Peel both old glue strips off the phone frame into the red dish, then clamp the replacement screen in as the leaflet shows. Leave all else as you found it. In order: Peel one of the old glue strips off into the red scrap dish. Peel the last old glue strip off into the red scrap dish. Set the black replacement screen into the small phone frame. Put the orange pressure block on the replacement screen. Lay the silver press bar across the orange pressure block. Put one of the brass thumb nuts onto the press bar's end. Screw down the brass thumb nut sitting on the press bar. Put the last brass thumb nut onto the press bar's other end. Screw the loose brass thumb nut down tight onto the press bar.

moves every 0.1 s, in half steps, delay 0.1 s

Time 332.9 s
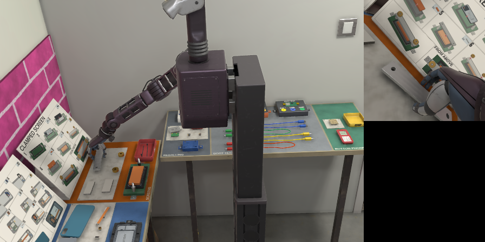C531 R378764622500600501400500492041t512513605i520566605m505566605r491534555l482533550e458686628

hold
Rt500505500i500495500m500495500
hold
Rt500505500i500495500m501495500
Rt500505500i500494500m501495500
Rt500504500i500494500m500495500
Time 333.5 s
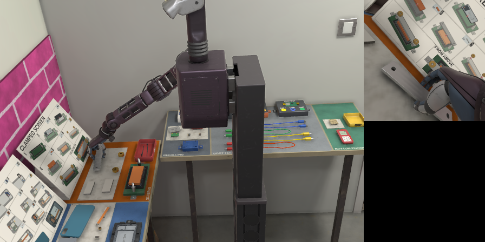C531 R378764622500600501400500492032t513517605i520561606m505561605r491534555l482533550e458686627

Rt500503499i500498499m500498499
Rt501513497i499495498m499495498r500500499l501500499
Rt502521494i499491498m500492497r500500497l501500498
Rt502523493i499489497m500490496
Rt502523493i499488497m500489496l501500498
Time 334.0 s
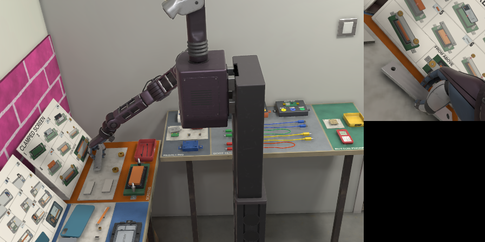C531 R378764622500600501400500492027t513519604i520559605m505559605r492534553l482533548e458686627

Rr500500498l501500498
Ri498488497r500500498
Rr500500498l500500498
hold
Rm499489496r500500498l500500498
R502496498
hold
Rr500501498l500501499
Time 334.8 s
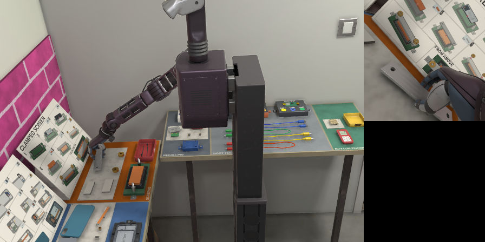C531 R378764622500600501400500492027t512519604i520558605m506559605r492533549l482533544e458686627

hold
hold
R502490498
R504480496
R510464492500502500500
R517450483500504500500
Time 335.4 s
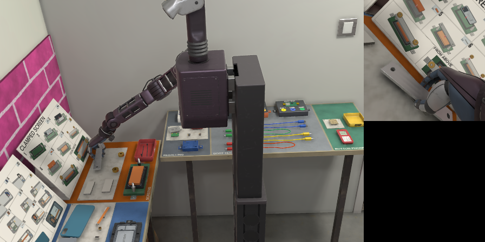C531 R378763622500600501400500492027t512519604i520558605m505559605r492534548l482534543e459685629

R533444472500506500500
R550448459
R563458447500504500500t503523493r500501500l500501499
R573472438500506500500e547500524
R579486432498506500500
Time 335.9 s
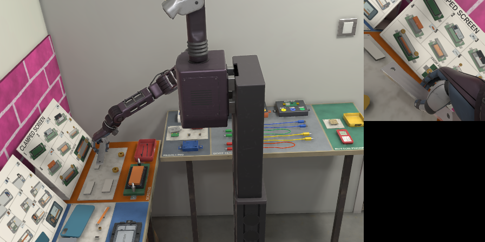C531 R387751614500600501400500496027t512519604i520558605m505559605r492535548l482534543e469683637

R581494430498504500500
R583498428498504500500r499501499
R581500430500504498500
R581500430500504498500
R581500430500504500500
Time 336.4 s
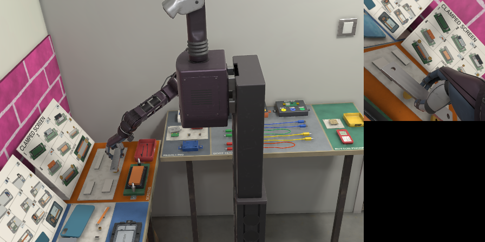C531 R407749597500600500400500501027t513519604i520559605m505559605r491536547l482535542e481688638

R577502432500506500500
R571504436e527528481
R558506451
R540508466500502500500
R521510481
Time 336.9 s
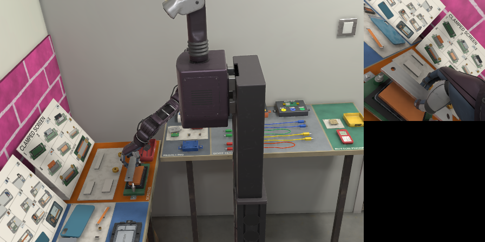C531 R425750581499600500400499504027t513519604i520559605m505559605r491536547l482535542e489695634

R506508492
R500504498500500498500
R500502498
hold
hold
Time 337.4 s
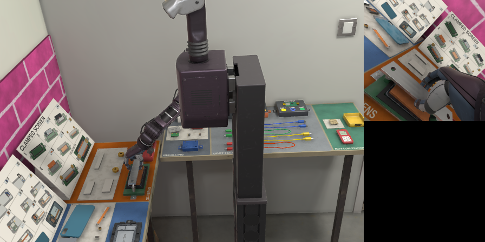C531 R428752578500600500400500505027t513519604i520558605m505559605r491536547l482535542e490697632

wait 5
R498500500
hold
hold
hold
R500502498
R500504500
R500506500
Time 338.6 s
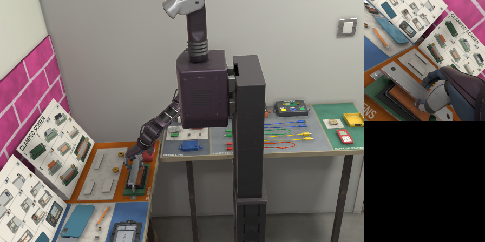C531 R428752579500600500400500505027t513519604i520559605m505559605r491536547l482535542e490697632

R500506500
R500506498
R500506498
hold
hold
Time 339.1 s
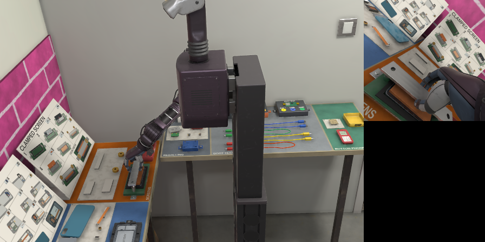C531 R428754579500600500400500505027t513519604i520558605m505559605r491536547l482535542e490697632

hold
R500500498
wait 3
R502502498
R502506498
R502512496
R500514496
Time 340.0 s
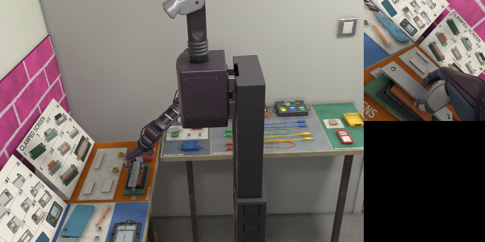C531 R428755579500600500400500505027t513519604i520558605m505559605r491536547l482535542e491697631

R500512498
R500508498
R500504498
hold
Rt501523493
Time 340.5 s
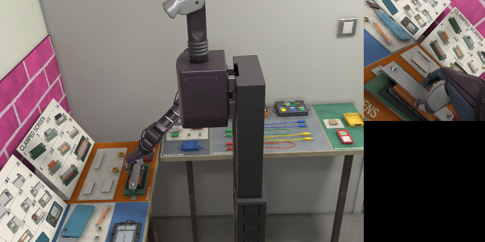C531 R428758579500600500400500505027t513519604i520558605m505559605r491536547l482535542e491698630

hold
hold
R500500498t501512498i499494499m500495499
Rt501500500i500501500m500499500
Rt501498500i500502500m500502500
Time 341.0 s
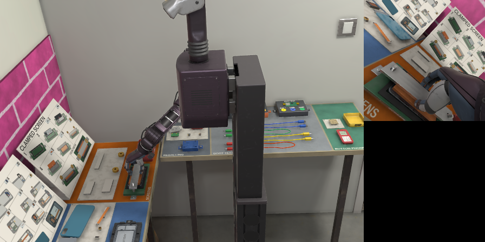C531 R428758579500600500400500505027t512519604i520559605m505559605r491536547l482535542e491698630

Rt500496500i500504500m500504500
Rt500496500i500505500m500506500r500500501l500500501
Ri500505500r501497503l500498504
Rt500499500r500498505l500499503
Ri500501500r500499503l501499505
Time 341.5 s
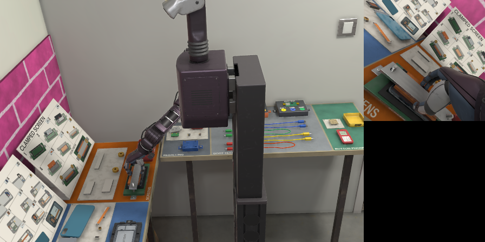C531 R428758579500600500400500505038t513514605i520564605m506564605r491535548l481534544e491698630

R498488502r500500502
R496464506500498500500r500501503l501499503
R489452517500494500500t500501500i500499500m500499500l500499502
R482454531500488500500r500500503l500500501
R476470543500478500500l500500501
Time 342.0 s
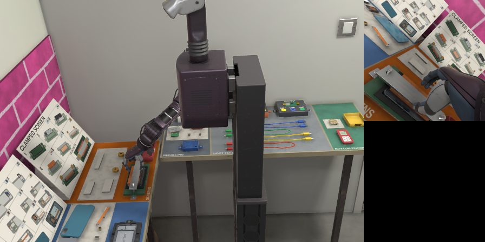C531 R427753580500600500400500504039t513514605i520565605m506565605r492534553l482533549e490695633

R474486547500470500500
R476498545500464500500
R476502543500460500500
R476504543500460500500
R476504543500460500500
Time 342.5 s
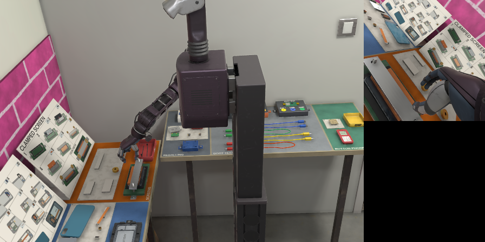C531 R421749592500600500403500477038t513514605i520564605m505564605r492534555l482533550e487683644

R476504541500460500500
R476504543500460500500
R478504541500462500500
R478502539500464500500
R480502535500466500500
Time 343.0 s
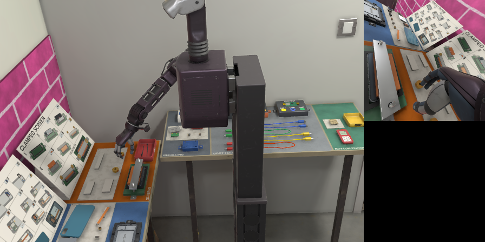C531 R415750603500600500416500445037t513514605i520564605m506564605r492534555l482533550e479671649

R480502535502468500500
R482502533502468500500
R482504535500466500500
R480506537500464500500
R478514539500466500500
